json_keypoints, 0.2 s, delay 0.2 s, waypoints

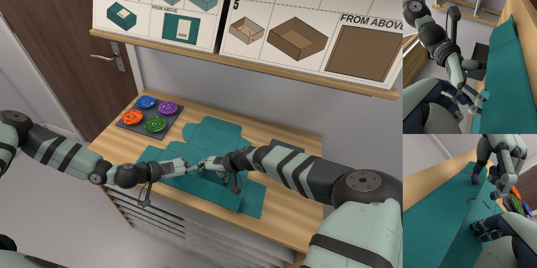R 503 -48 13, 2 3 -100, 10 99 3, 81, tips 12 -10 102, 18 89 104, 3 90 105, -11 90 102. L 470 36 48, 57 -19 -80, -38 80 -46, 34, tips 15 -7 92, 12 -71 93, 5 -37 62, -9 -34 56. Base. Camera 153 -125 645, 62 22 -75, 36 -93 2
{"right": {"points": [500.3, -51.0, 132.6, 498.0, -97.8, 11.2, 508.4, 2.2, 14.1], "thumb": [12.4, -10.4, 102.4], "index": [17.7, 89.0, 104.3], "middle": [3.2, 89.8, 105.0], "ring": [-10.5, 89.9, 102.2]}, "left": {"points": [401.8, 58.4, 144.3, 460.3, 57.2, 36.1, 480.4, 14.0, 60.8], "thumb": [14.7, -7.3, 92.0], "index": [12.5, -70.7, 92.6], "middle": [5.0, -36.6, 62.2], "ring": [-8.6, -34.0, 55.8]}, "base": [0.0, 0.0, 0.000]}

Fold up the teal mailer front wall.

{"right": {"points": [498.2, -50.4, 118.8, 493.8, -95.9, -1.2, 502.5, -4.9, -1.2], "thumb": [10.9, -5.5, 103.3], "middle": [4.3, 84.3, 107.7]}, "left": {"points": [415.5, 59.7, 124.0, 473.9, 57.4, 16.0, 493.3, 15.6, 39.9], "thumb": [11.0, -9.2, 91.6], "index": [13.0, -70.0, 92.6], "middle": [5.0, -35.9, 62.2], "ring": [-8.6, -34.3, 55.5]}, "base": [-0.1, 0.2, 0.000]}
